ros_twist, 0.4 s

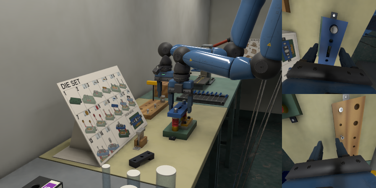R 486 -207 102, 0 0 -100, 96 -29 0, 42. L 412 15 99, 0 0 -100, -96 28 0, 70. Base. Camera 440 1158 450, 12 -96 -25, -99 -12 0

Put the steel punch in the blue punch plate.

right_twist: {linear: {x: 0.000, y: 0.000, z: 0.000}, angular: {x: 0.00, y: 0.00, z: 0.00}}
right_gripper: {position: 0.042}
left_twist: {linear: {x: 0.007, y: 0.005, z: 0.067}, angular: {x: 0.00, y: 0.00, z: 0.00}}
left_gripper: {position: 0.038}
cmd_vel: {linear: {x: 0.000, y: 0.000}, angular: {z: 0.000}}
